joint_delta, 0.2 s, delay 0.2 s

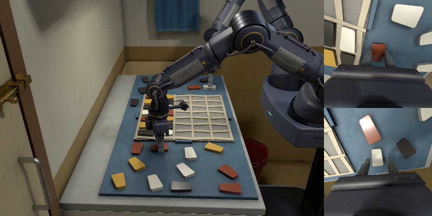R joints 21 30 10 120 -47 35 -147, 378 -278 46, 0 0 -100, -9 -100 0, 48. L joints 3 58 -3 69 -22 54 22, 597 237 29, 0 0 -100, -23 97 0, 35. Torso joints 539. Base. Camera 533 1101 650, 5 -88 -48, -100 -5 -2

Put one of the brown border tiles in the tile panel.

L483467505512506526503466
